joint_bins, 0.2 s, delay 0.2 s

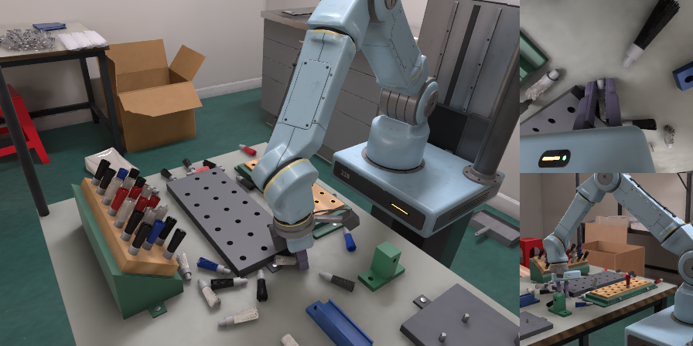R joints -12 45 8 100 -9 54 22, 527 174 814, -22 9 -97, 39 92 0, 14. Torso joints 467. Base. Camera 879 525 1307, -49 -69 -53, -82 56 3

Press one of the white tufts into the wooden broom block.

128 126 128 128 127 130 127 25 128 128 128 128
